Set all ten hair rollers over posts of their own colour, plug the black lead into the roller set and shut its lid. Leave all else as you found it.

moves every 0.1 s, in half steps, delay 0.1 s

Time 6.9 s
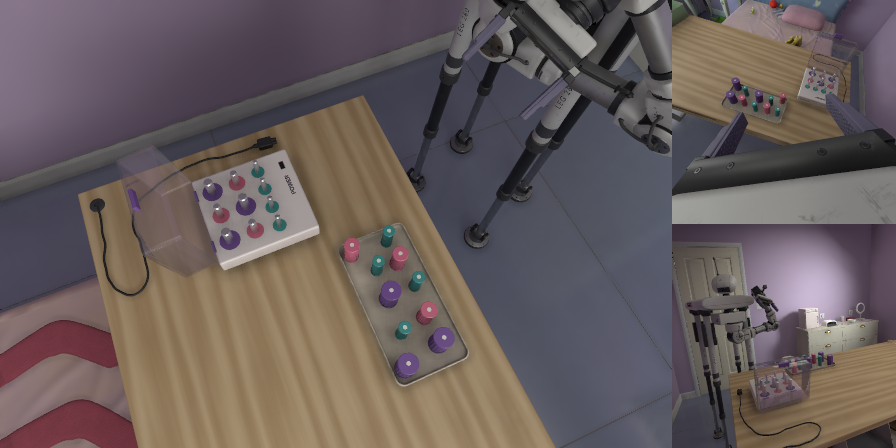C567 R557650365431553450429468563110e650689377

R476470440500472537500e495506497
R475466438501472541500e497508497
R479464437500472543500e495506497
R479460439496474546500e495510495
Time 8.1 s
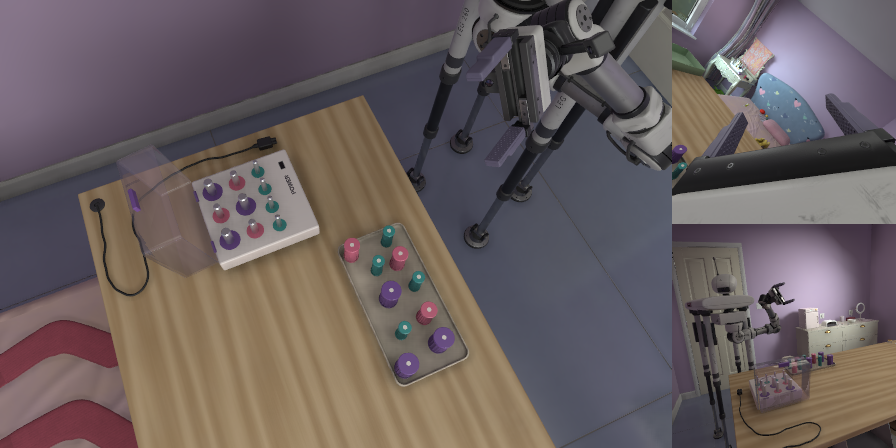C567 R543625333441481422469415544110e646695373

R464468523477518540500
R459476534477526534500
R451488546476532528500e500508500
R446496560474536521500e532464521
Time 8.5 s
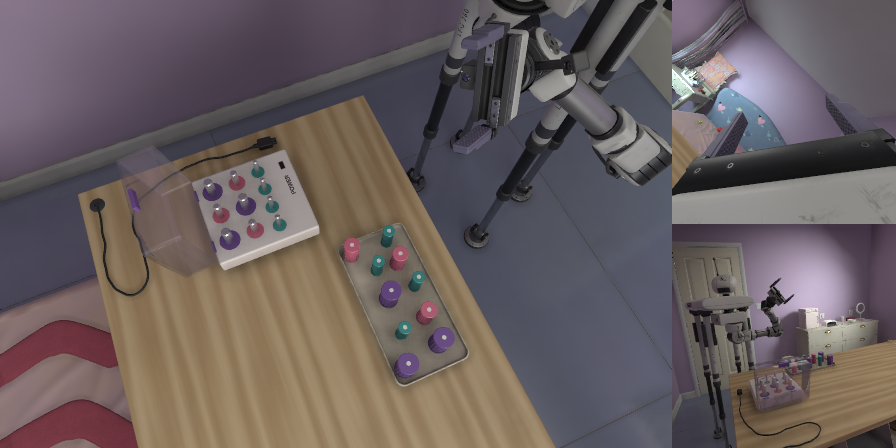C567 R536618337441452435500419559110e639704368

R444504575474540510500e517474512
R435520581474544502500
R430532586471544492500e490502494
R427546593469544483500
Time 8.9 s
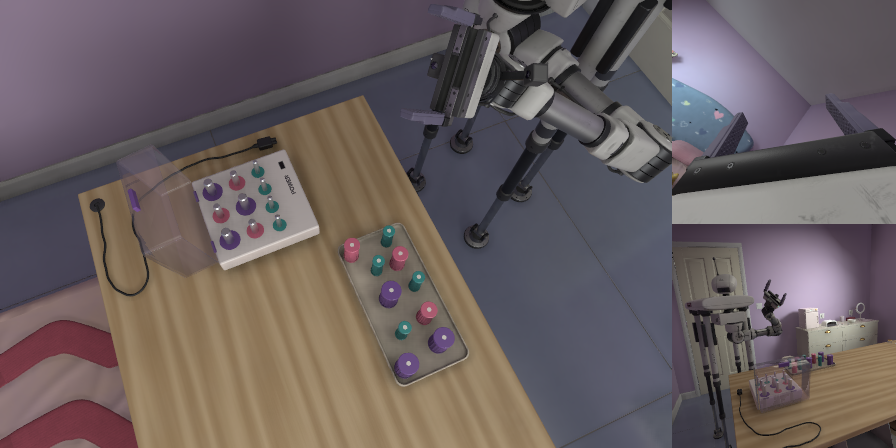C567 R523619352432436463526432569110e641702369

R428562595468540470500e502478500
R425584583468536462500
R426602571466528453500e495472495
R435616554467522448500e492476494
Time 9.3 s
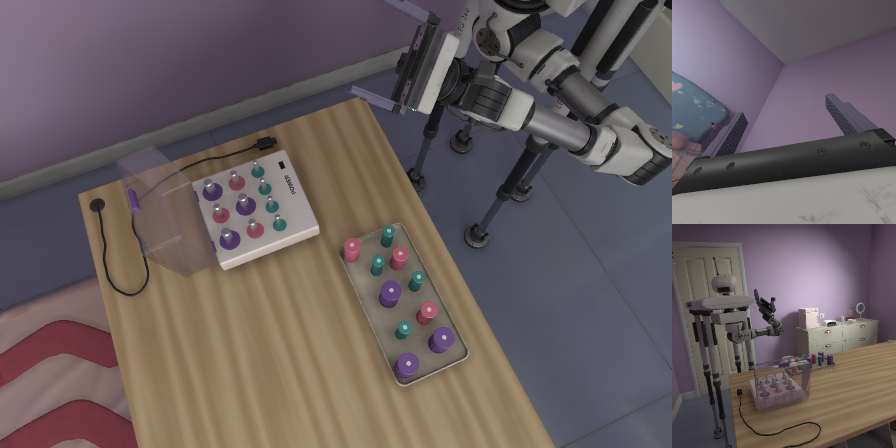C567 R508632370415447499535442574110e639700368

R441628530470512441500e492470494
R453634509471504439500e490480492
R463638484473496439500e488478493
R477634464476488440500e490478494
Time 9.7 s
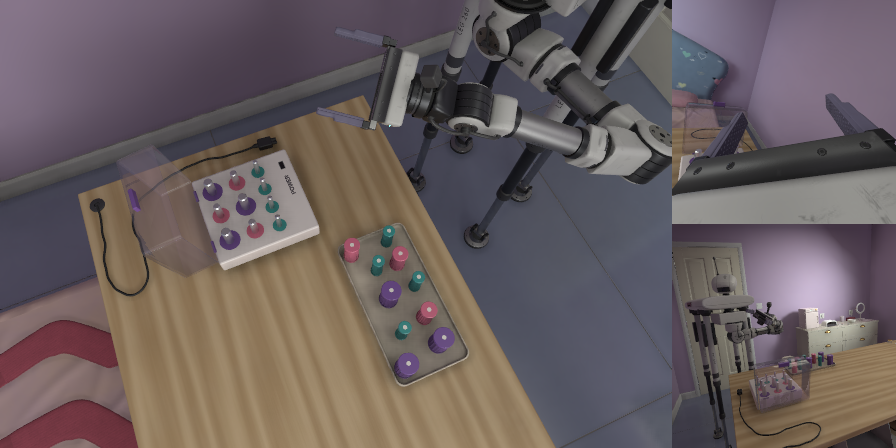C567 R495657378402486516521448583110e637695366

R490626447478482443500e493476496
R501614434479476447500e493478496
R510598422480470451500e490480494
R520584417482466457500e486482495
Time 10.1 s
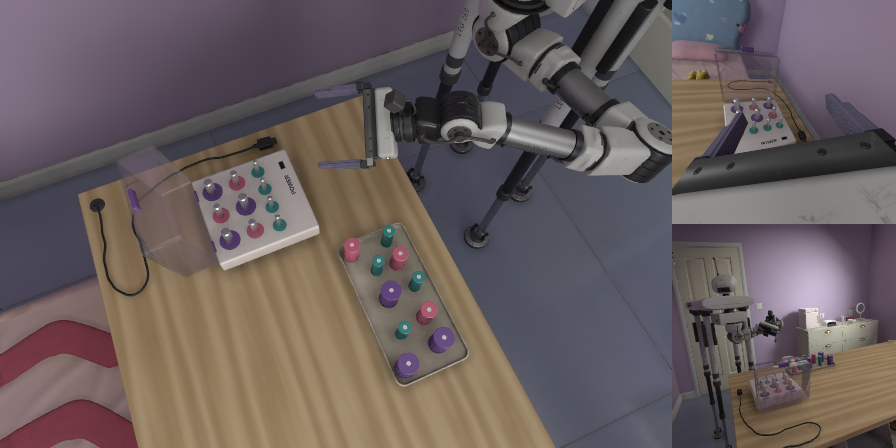C567 R492684368404527504492458590110e635692365

R527570415483466463500e491478498
R532556416484466467500e489482496
R532540418483466473500e491484496
R534530426484466477500e491486496
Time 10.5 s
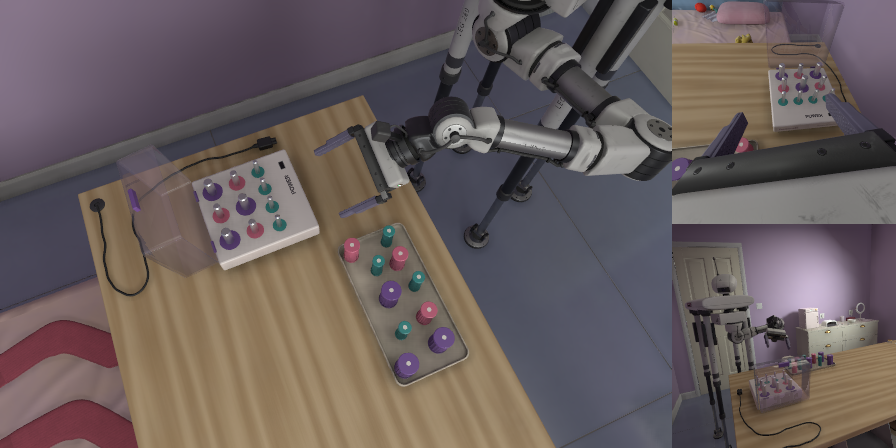C567 R497699351417552477461476589110e634688364

R534522434485470481500e493488497
R532514443486472485500e493490497
R527508450489476488500e493490497
R523504460490480492500e496490499
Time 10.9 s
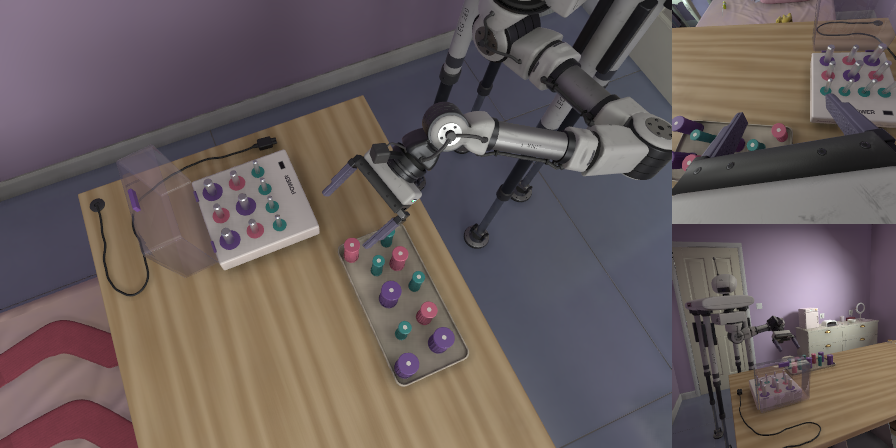C567 R504705337433559455439492579110e632686364

R521502468492484494500e496494499
R515500478495488495500
R509500486
R503500493498496500500
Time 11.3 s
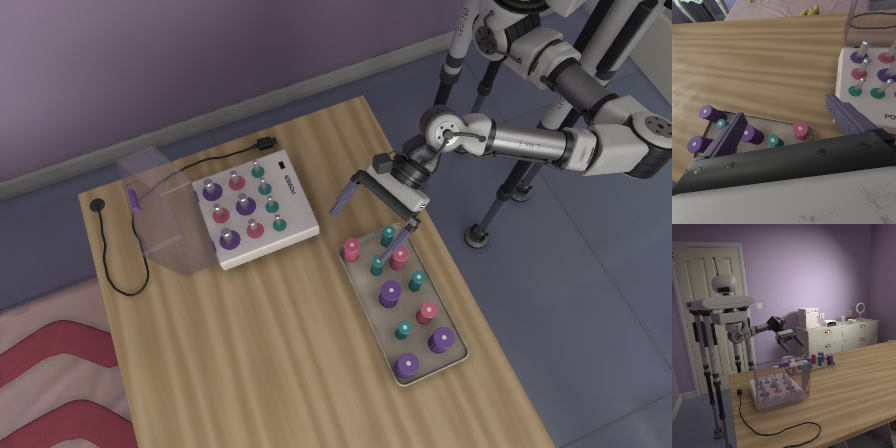C567 R508705330442559444430499571110e631685363

R501500498498498500500
hold
R500500502
R499500502500500500460
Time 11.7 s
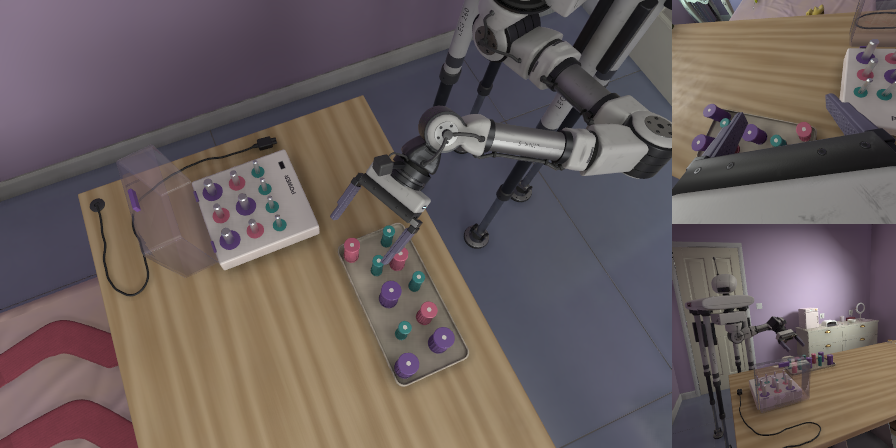C567 R509705329443559442429500570110e631685363

R497506503500500500460
R493516506500500500460
R490524509
R488526509500502500460
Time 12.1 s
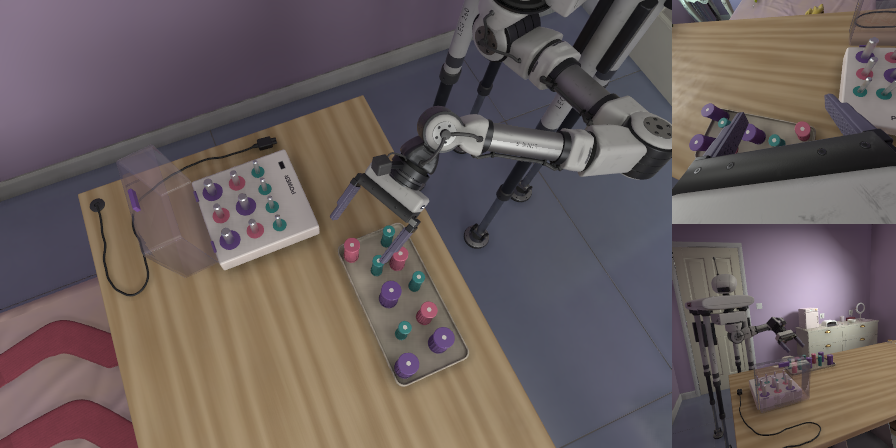C567 R508707330443559442429500570100e631685363

R488528509502502500460
R490530509502500500468
R492532508
R494534508
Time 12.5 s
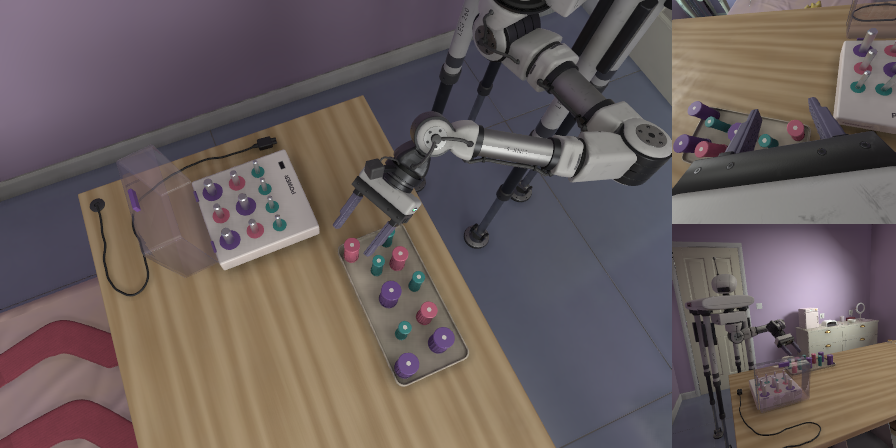C567 R506713331443559443429500571059e629688361

R495536505
R495540503
R497542503
R499542502
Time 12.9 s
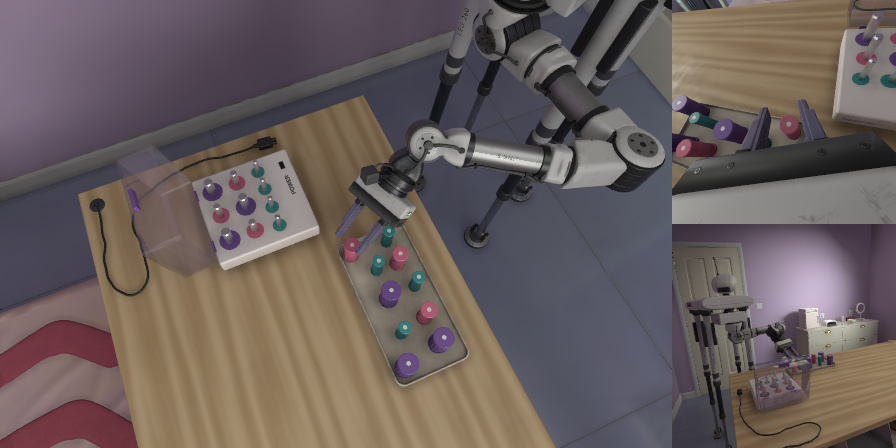C567 R504720333443559443429500571040e628693361

R500536500
R500532500e504514501
R502522500
R502512500
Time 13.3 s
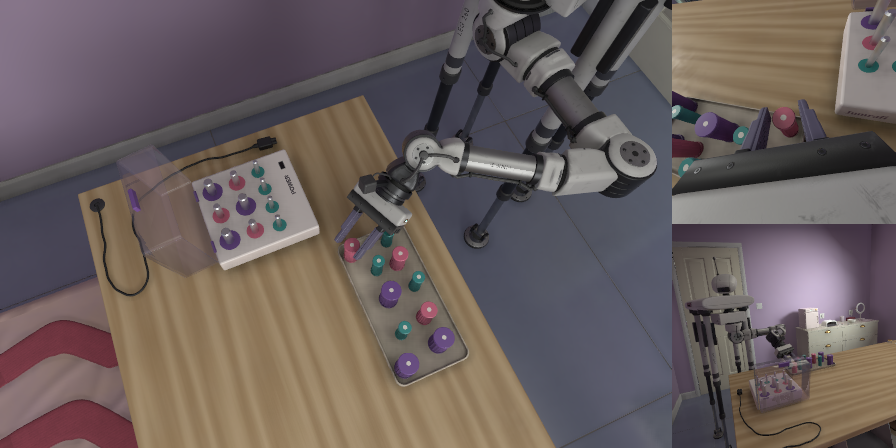C567 R504728333443559443429500571040e628698361

R500504500
hold
R500500500500500500461
hold
R500502500
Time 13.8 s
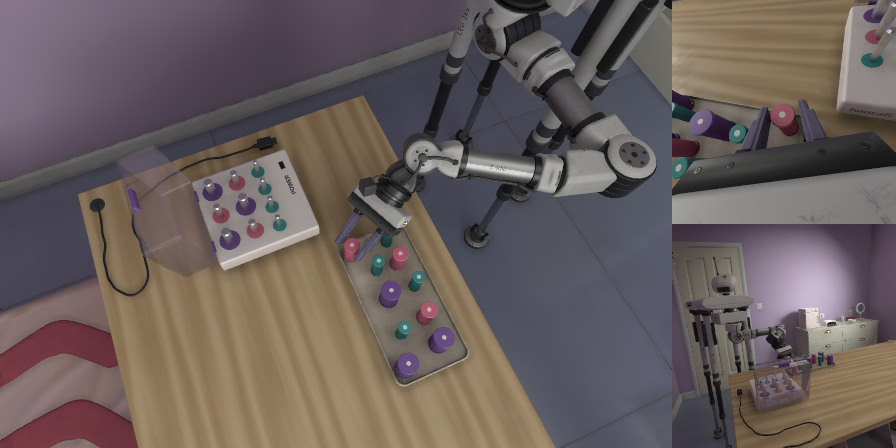C567 R504730333443559443429500571040e628698361

hold
hold
hold
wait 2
R500484500
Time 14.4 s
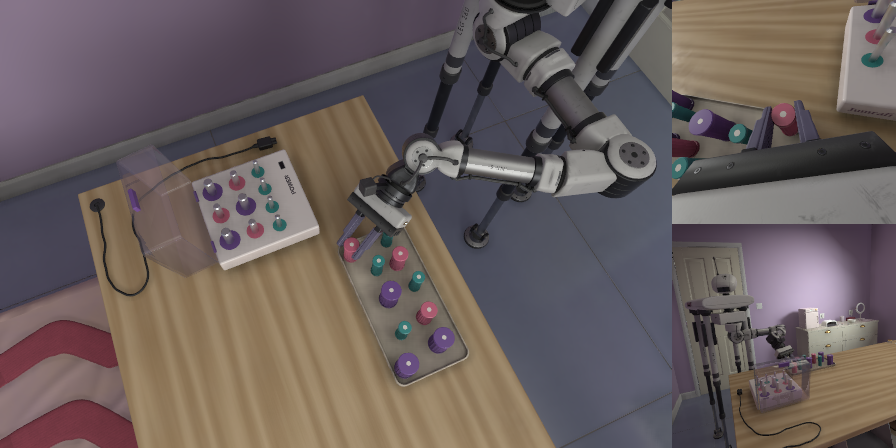C567 R504730333443559443429500571029e628699361

R500464500
R500434500
R496412501
R475404508e475436491
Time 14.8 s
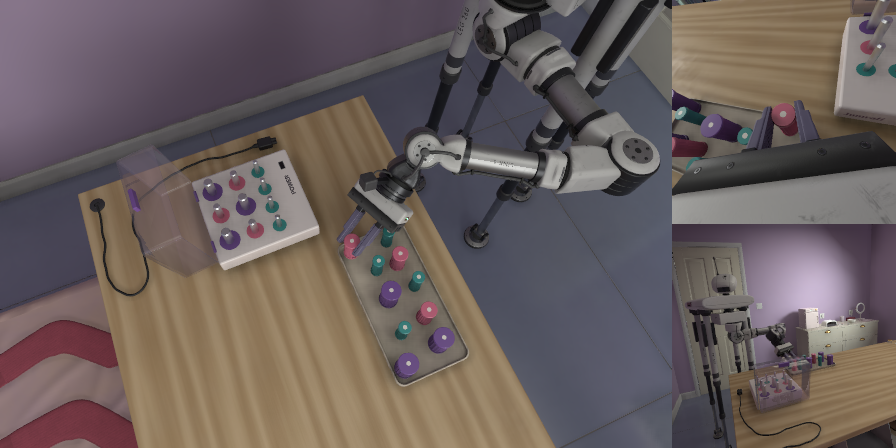C567 R504723333443559443429500571029e628695361

R452410513498502500500e451436485
R423434522498506500500e425452477
R406456526500510502500e412466476
R394478531500512502500
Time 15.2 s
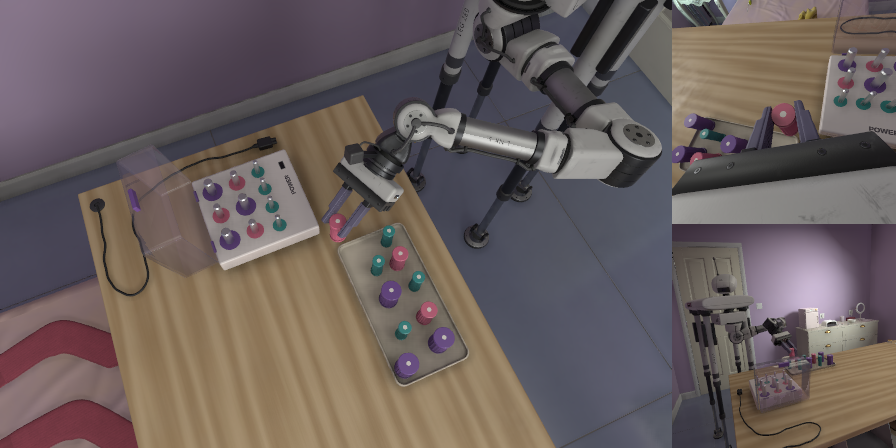C567 R495705335442559444431500572029e618682358

R392488532500512500500
R393494534498514500500
R393494534498514500500
R393494534500514502500
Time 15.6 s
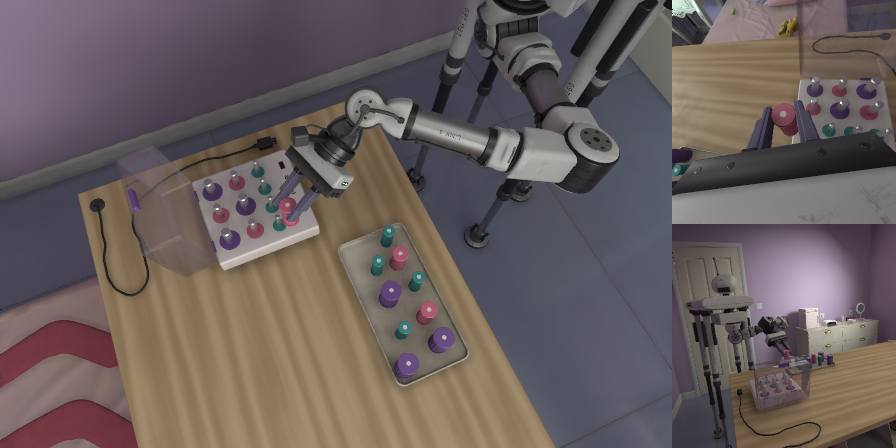C567 R473702342437559450437500578029e597679353

R392494532500512502500
R394494531500512500500
R402494529500512500500
R427496523500510500500
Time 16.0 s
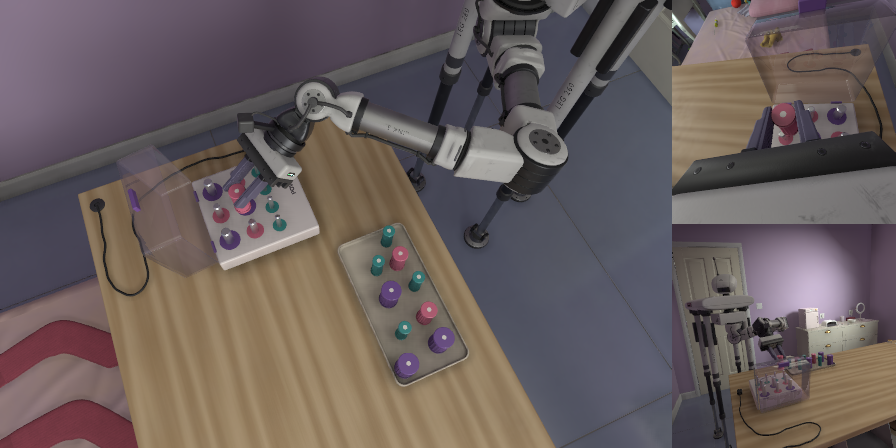C567 R450701348433559456445500583029e577678353

R454498515500506502500
R479498505
R492500502
hold
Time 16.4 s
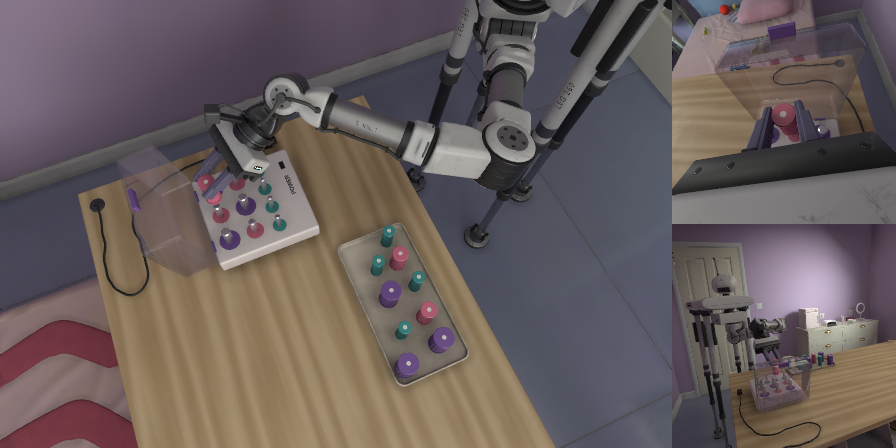C567 R439700352431559459449499586029e567679355

R500500500
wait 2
R500514500
R498530500
R498542500
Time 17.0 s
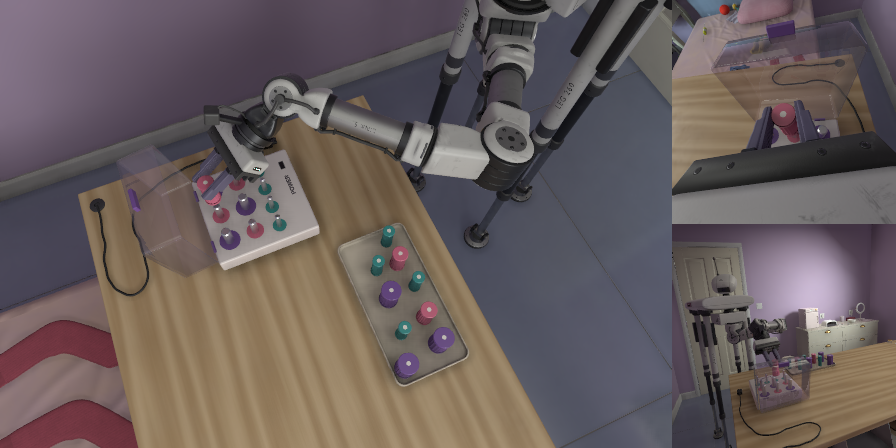C567 R439702352431559459449499586029e566679355

R498546500e501514498
R498554500e501522496
R498556500e501528496
R498552500
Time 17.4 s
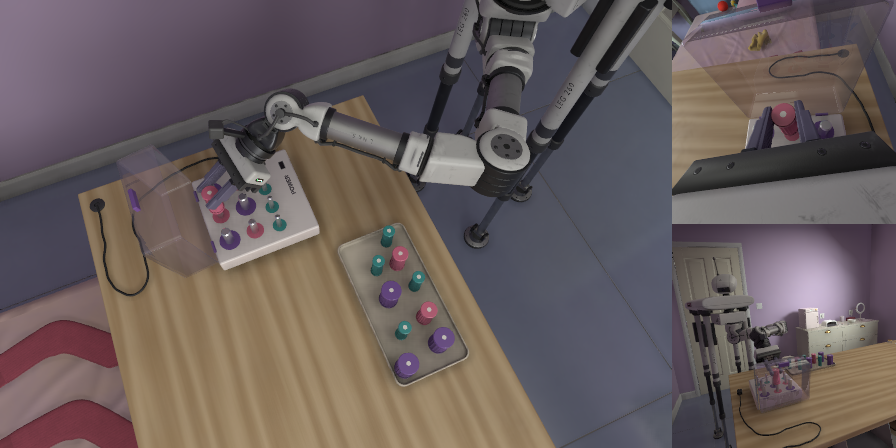C567 R438712352431559459449500586029e566683354

R498542500
R500524502
R500512502500500500511
hold
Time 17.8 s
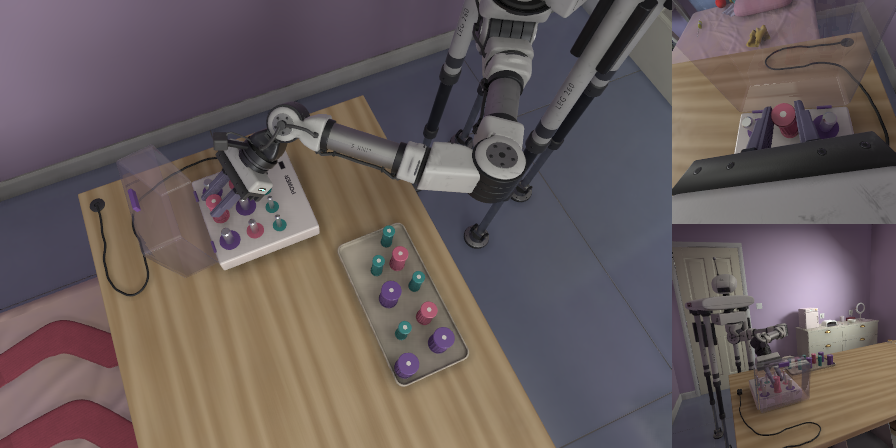C567 R438720352431559459449500586029e566688354

R498502500
hold
hold
hold
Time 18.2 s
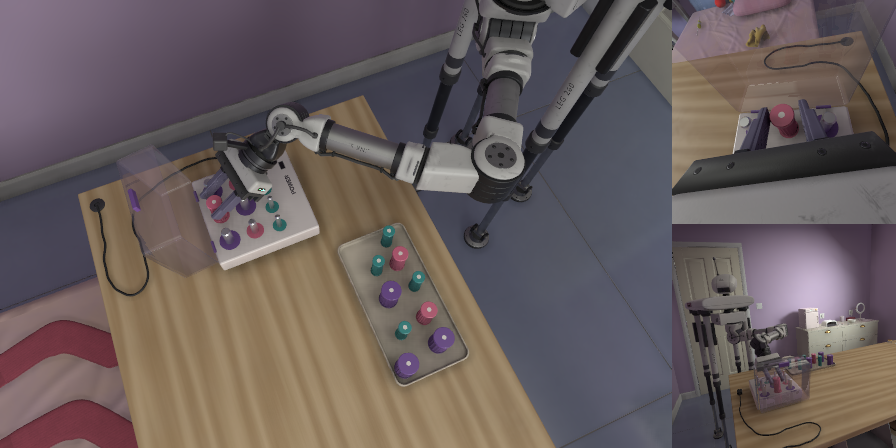C567 R438720352431559459449500586040e566688354

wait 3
R502484501
R506466501500500500506
R527446492
R551442480
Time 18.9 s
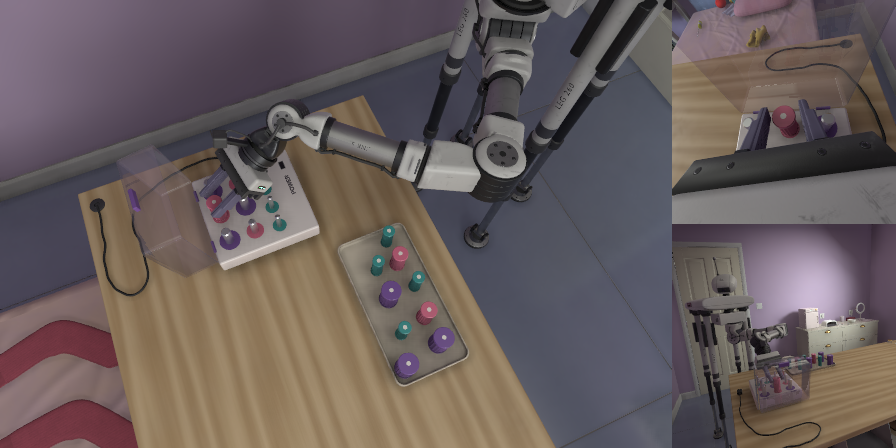C567 R439717352431559459449499586040e567687354

R576460466500496500500
R594488455500494500500
R601504449500492500500e599502493
R603510447500492500500e600504499
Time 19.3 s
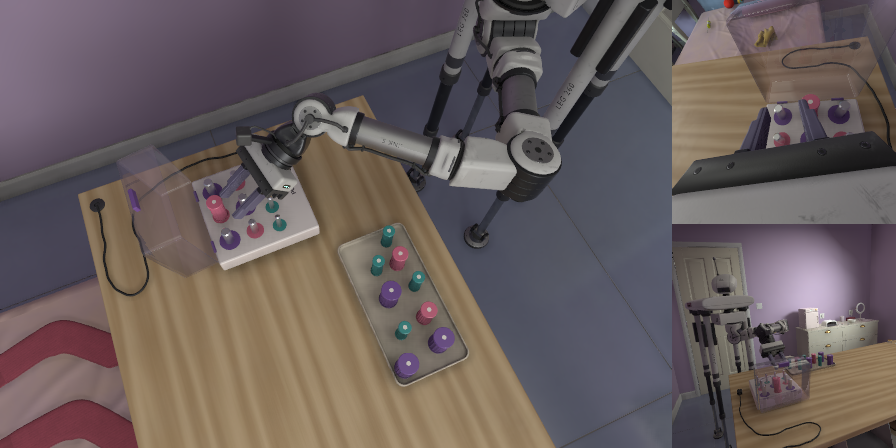C567 R453709346432559457447499585040e581683352

R603512447500492500500e600508505
R603514447500492500500e601512511
R603512447500490498500
R603510449500490498500
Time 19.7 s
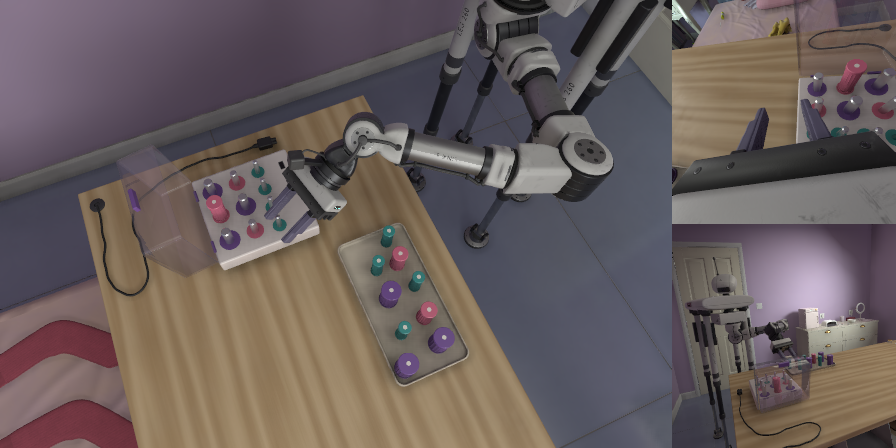C567 R475711335434559453442499581046e603685353

R601512449500492500500
R601512447500492500500
R603514447500492500500e589510539
R601514449500492500500
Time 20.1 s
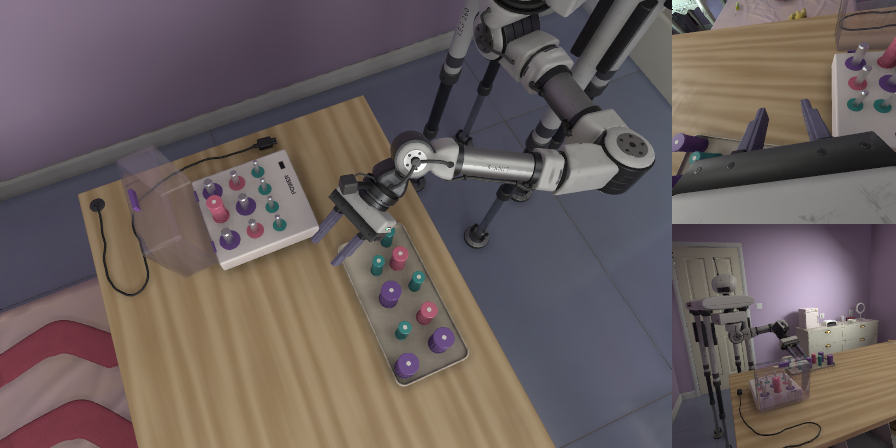C567 R496713324437559449437500577046e623689359

R599518450502492500500
R592520454502492500500
R570518465500494500500
R544514477500496498500
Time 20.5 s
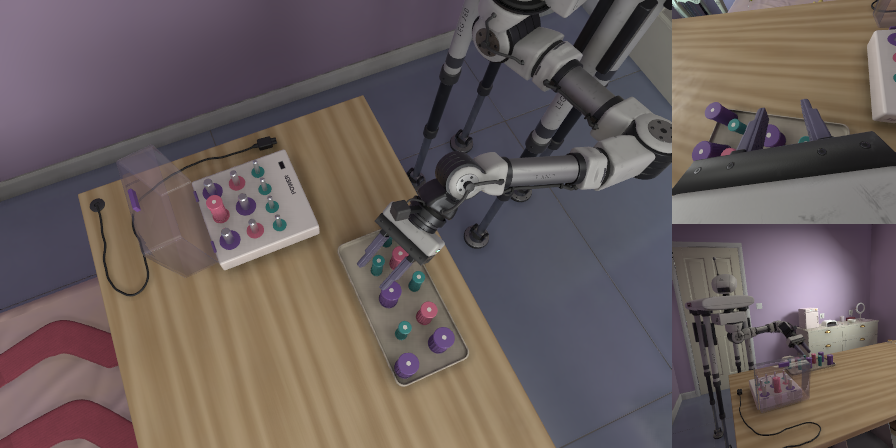C567 R517716314440559446432499574046e639692368

R522508489
R509504494500498500500
hold
hold
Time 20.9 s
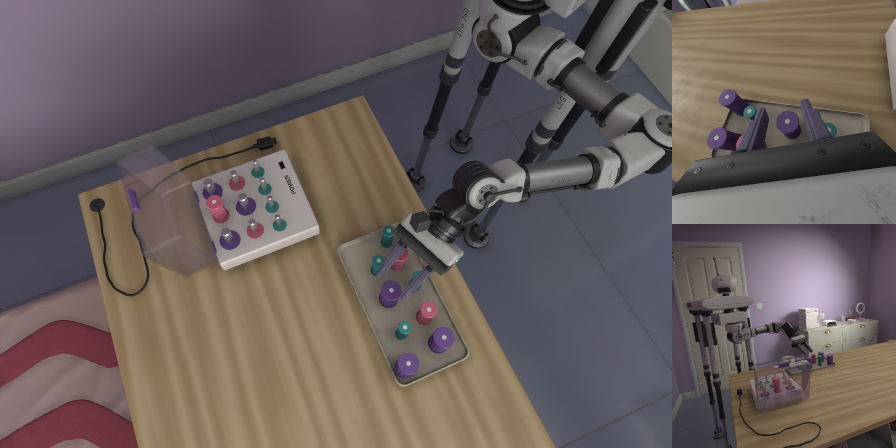C567 R523718311441559444431500572046e643694371

hold
R497508497
R496520493
R497536495
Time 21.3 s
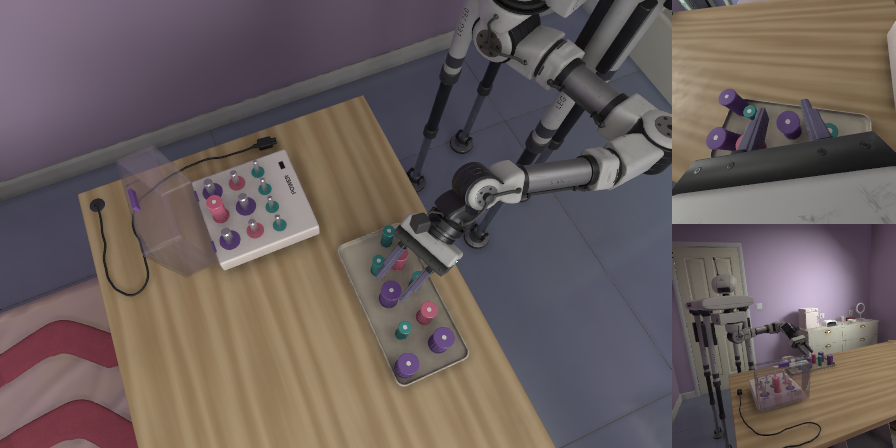C567 R523719311441559444431500572046e643694370

R497546497
R498544500e502520501
R500532500e498514500
R500518500e502508501
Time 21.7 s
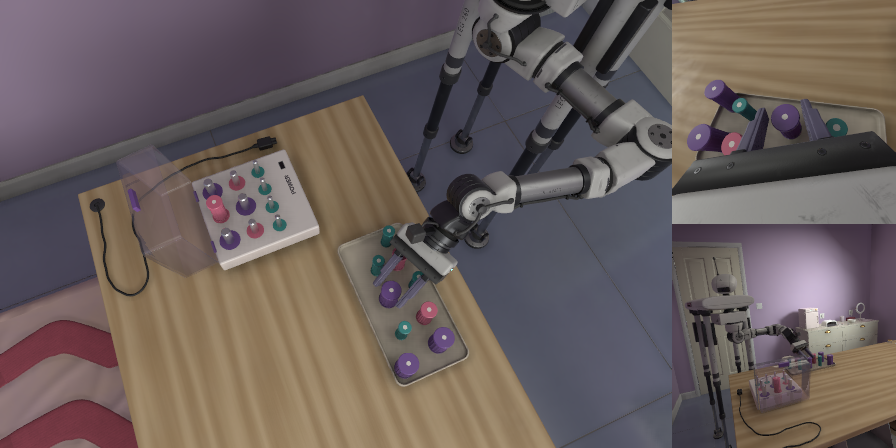C567 R522728310441559444431500572046e643699370

R500510500e500506500
hold
R500500500
R500500500500500500460
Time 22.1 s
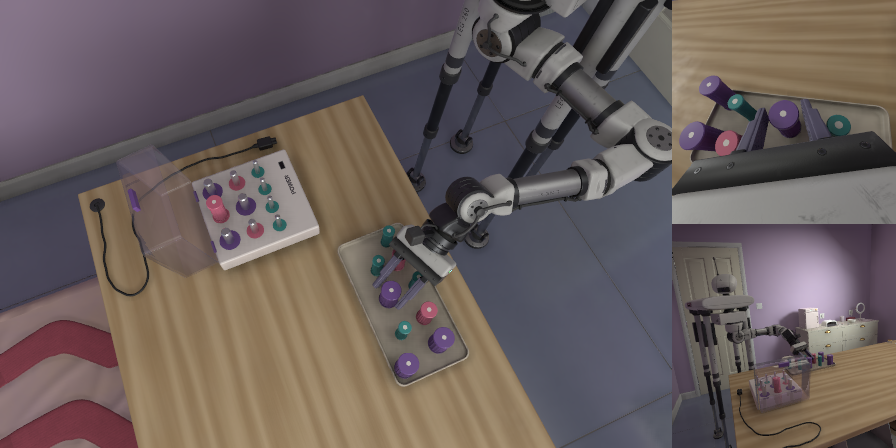C567 R522730310441559444431500572046e643700370

R500502500500500500460
R500500500500500500460
hold
hold
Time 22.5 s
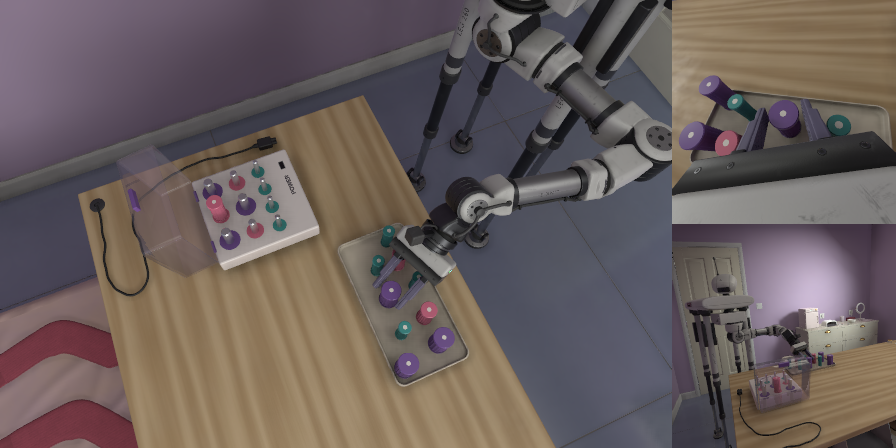C567 R522730310441559444431500572041e643700370

R500500500500500500463
hold
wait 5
R500484500
R500464500
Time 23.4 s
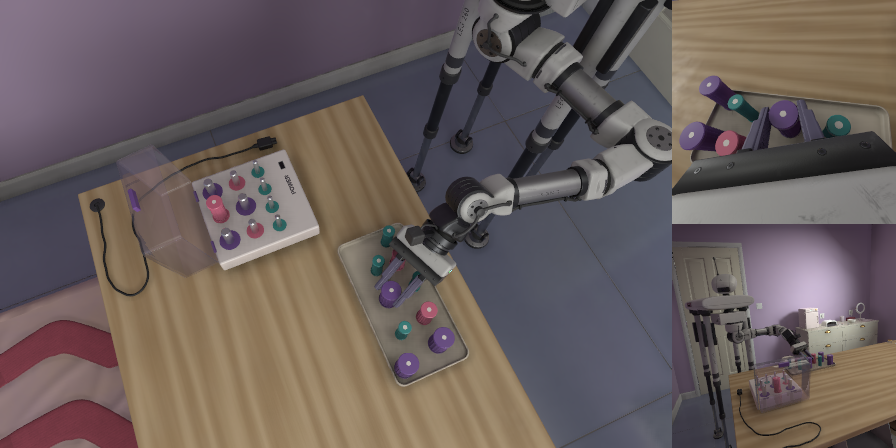C567 R522730310441559444431500572036e643700370

R500434500
R497410503
R477404516
R452414530e464440480
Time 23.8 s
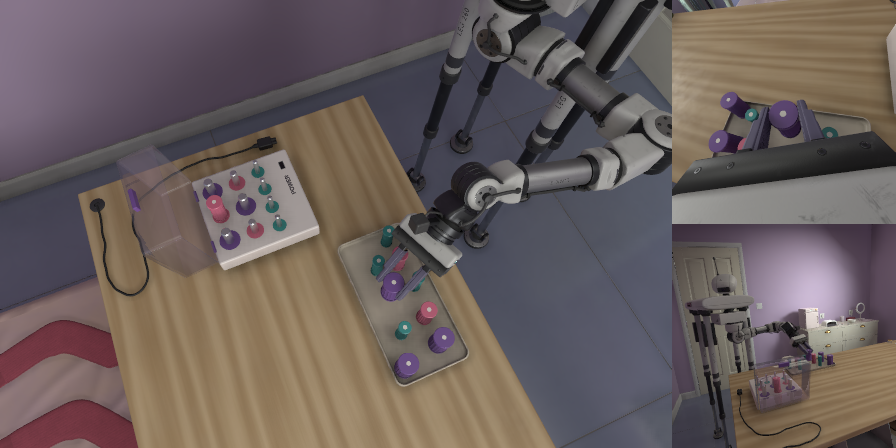C567 R522715310442559444431499572036e642693370

R429440546500504500500e450448473
R414462555500508500500
R407480559500508500500
R404492562498508500500
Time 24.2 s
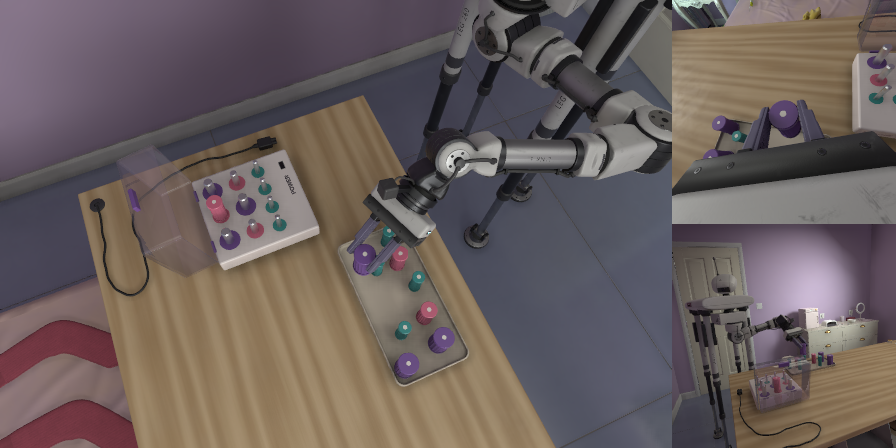C567 R507703320440559446433499574036e632682364

R404496562498508500500
R406496561500508500500
R406496561500508500500e410480476
R404496562500508500500e407480481
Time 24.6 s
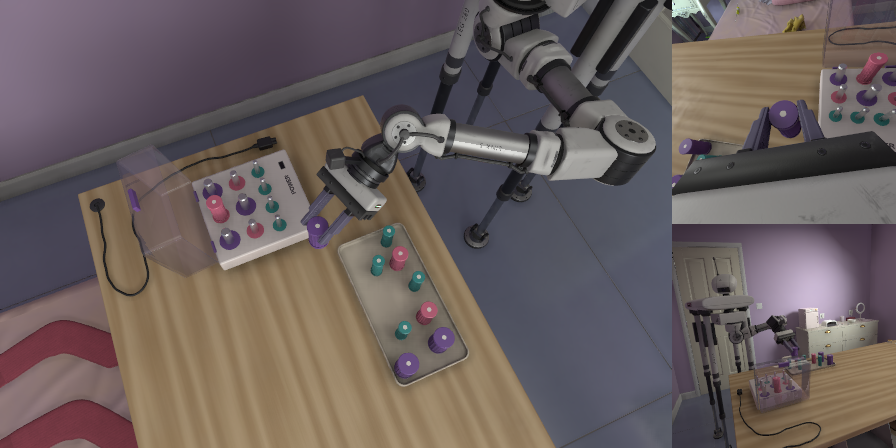C567 R487702333437559449437500578036e615679357

R404496562500508502500e404484486
R406496561500508502500
R406494561500508500500
R406494561498508500500
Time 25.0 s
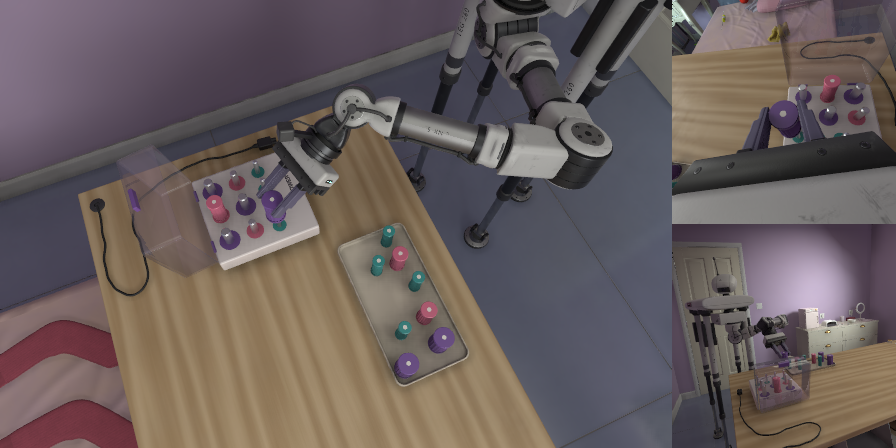C567 R466702345434559453442499581036e595676354

R406496561498508500500
R406496561500508502500
R408494561500508502500
R413496558500508500500
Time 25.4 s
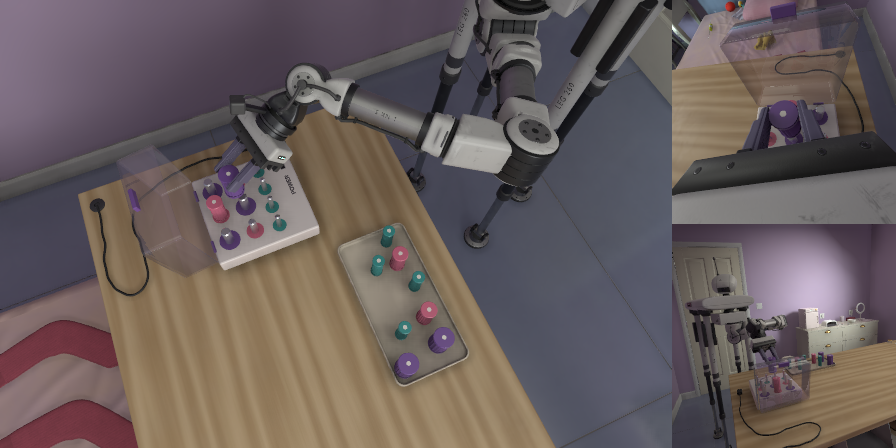C567 R446701358431559457446500584036e574674355

R434496544e433492520
R459498528e459490516
R482498512500502502500
R493500504
